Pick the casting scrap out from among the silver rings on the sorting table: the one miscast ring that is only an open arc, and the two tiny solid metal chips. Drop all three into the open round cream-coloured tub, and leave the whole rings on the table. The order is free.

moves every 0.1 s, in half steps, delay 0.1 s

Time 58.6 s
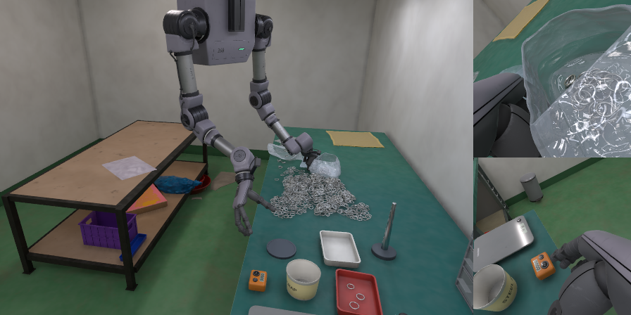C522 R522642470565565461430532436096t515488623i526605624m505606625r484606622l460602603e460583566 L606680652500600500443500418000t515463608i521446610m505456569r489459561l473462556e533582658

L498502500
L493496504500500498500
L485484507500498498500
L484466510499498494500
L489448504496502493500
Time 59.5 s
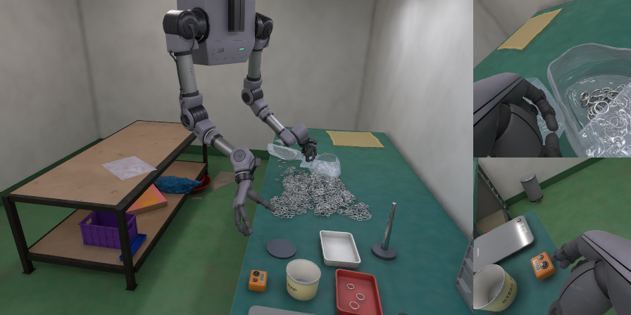C522 R522642470565565461430532436096t515488623i526605624m505606625r484606622l460602603e460583566 L605661649512599495436503423000t515463609i521447609m505456569r489459561l473461555e520579670

L517454453500528473500
L512462450506524470500
L510470443510522471500
L513474438514524472500
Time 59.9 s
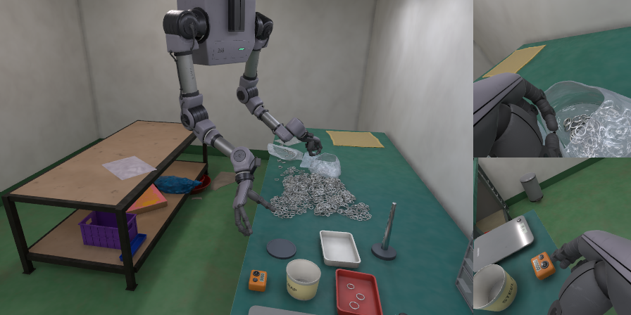C522 R522642470565565461430532436096t515488623i526605624m505606625r484606622l460602603e460583566 L609652639530595495425520437000t515463609i521447609m505456569r489459561l473461555e515579668

L516476433516524472500
L515476429517522474500
L517478417515522474500
L517482410513520473500
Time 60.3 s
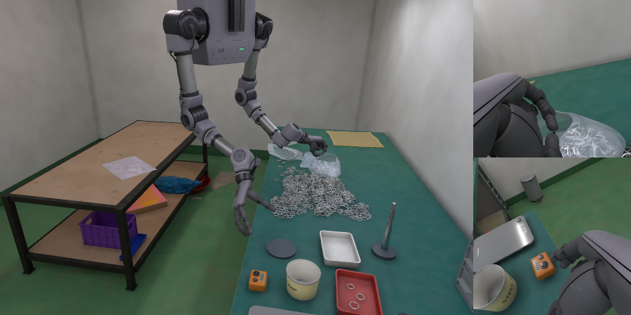C522 R522642470565565461430532436096t515488623i526605624m505606625r484606622l460602603e460583566 L612647626545589500422539451000t515463609i521447609m505456569r489459561l473461555e515581659

L519486408504518471500
L519488410493514469500
L515494429484510475500
L512498450482508481500
